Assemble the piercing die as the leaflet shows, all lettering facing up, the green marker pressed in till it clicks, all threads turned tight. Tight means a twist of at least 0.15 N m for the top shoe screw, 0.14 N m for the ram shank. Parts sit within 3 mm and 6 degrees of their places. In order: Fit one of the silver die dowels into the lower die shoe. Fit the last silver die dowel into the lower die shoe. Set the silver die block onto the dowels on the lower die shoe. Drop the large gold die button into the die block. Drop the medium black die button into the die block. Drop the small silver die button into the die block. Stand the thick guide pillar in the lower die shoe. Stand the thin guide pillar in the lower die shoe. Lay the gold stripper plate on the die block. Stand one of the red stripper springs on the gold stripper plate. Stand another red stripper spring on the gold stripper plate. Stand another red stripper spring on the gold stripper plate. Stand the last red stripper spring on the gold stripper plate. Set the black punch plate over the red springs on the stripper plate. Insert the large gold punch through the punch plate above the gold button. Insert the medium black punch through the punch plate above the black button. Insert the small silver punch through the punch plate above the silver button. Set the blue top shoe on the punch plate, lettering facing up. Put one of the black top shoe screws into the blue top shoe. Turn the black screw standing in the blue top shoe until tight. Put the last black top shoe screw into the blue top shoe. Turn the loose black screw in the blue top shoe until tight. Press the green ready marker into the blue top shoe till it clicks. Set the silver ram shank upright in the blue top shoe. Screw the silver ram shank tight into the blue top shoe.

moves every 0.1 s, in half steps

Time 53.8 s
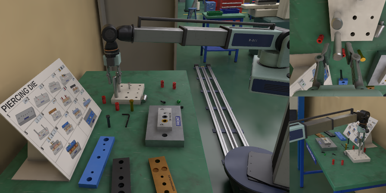C527 R460607504500600500600500492033e484553509

hold
hold
hold
hold
R500494500
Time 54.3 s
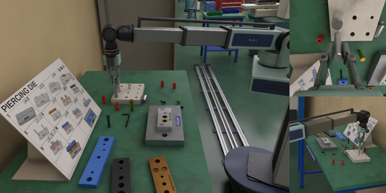C527 R460607504501600500600499492019e484553509

R500474500
R501444498
R507408492
R516388478
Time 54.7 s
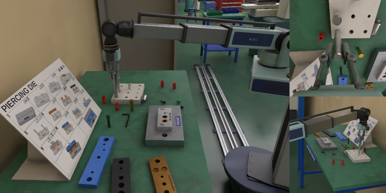C527 R460599504500600500600500492019e484546509

R535406446
R556440415
R570476393
R576492386
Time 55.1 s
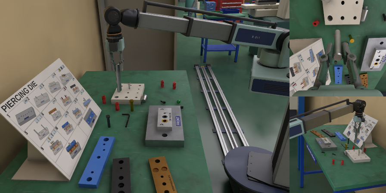C527 R468587492500600500600500492019e492535498

R577500384
R577504384
R577504382
R577502384
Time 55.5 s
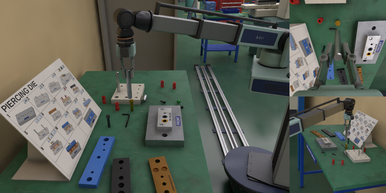C527 R481587471500600500600500492019e504536480

R577502384
R577502384
R577502382
R577502382
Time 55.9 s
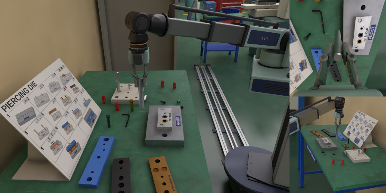C527 R495588451500600500600500492019e516536463

R577502382
R577504384
R574512386
R569524394
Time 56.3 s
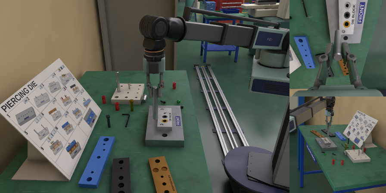C527 R508589431500600500600500492019e528538445

R548540427
R525550462
R508538490
R503520499
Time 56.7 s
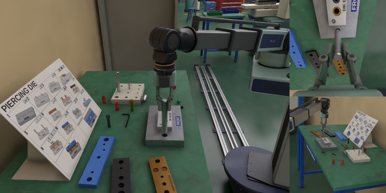C527 R514597421500600500600500492019e533544437

hold
hold
hold
R500498500
R499502502
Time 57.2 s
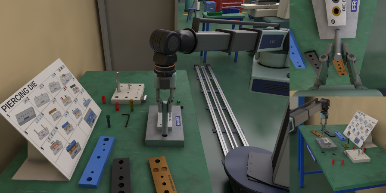C527 R514598421500600500600500492019e533545437

R499506502
R499508502
R500508500
R500508500
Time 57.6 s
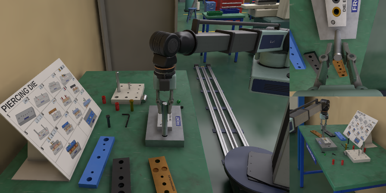C527 R514599422500600500600500492019e533546437

R500510500
R500510500
R500510500
R500510500
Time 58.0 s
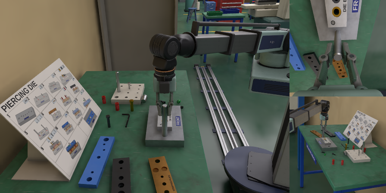C527 R514602421500600500600500492019e533548437

R500512500
R500512500
R500510500
R502510501
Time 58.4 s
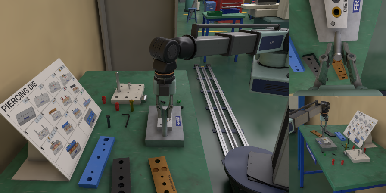C527 R514604421500600500600500492019e533550437

R502510501
R500510500
R500510500
hold
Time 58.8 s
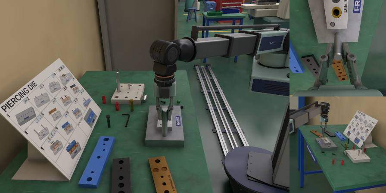C527 R514606421500600500600500492019e533552437

hold
hold
R500502500500500500510
R500502500500500500508
hold
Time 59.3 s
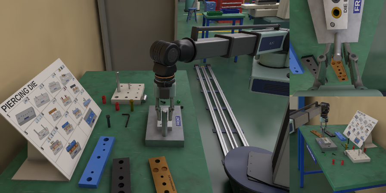C527 R514606421500600500600500492028e533553437

R500500500
R500496500
R500474500
R499446502
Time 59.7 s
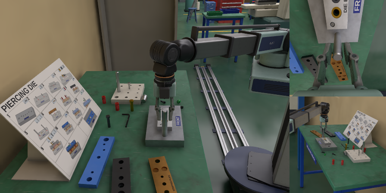C527 R514605421500600500600500492028e533552437

R495410509
R488394523
R471410556
R454442588
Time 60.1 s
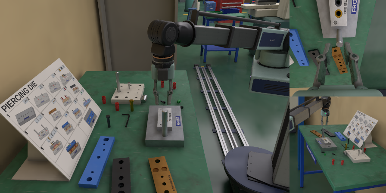C527 R512589425500600500600500492027e531538440

R439472613
R435490619
R434496621
R433498623500500500503
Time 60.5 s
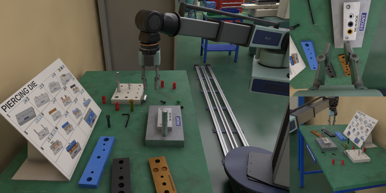C527 R501586445501600500600499492027e522535457

R433498623
R434498621
R434498621
R436498622
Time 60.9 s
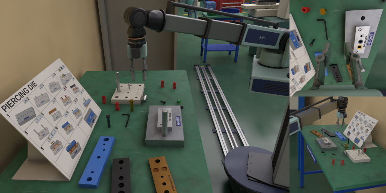C527 R490586466501600499600499492030e512534476

R436498622
R436498622
R434498621
R434500621
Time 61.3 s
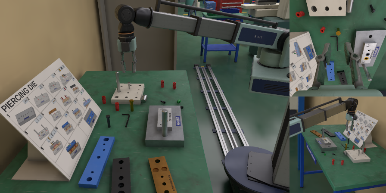C527 R479585488501600499600499492031e502534495

R434500621
R434500621
R435506619
R439514613
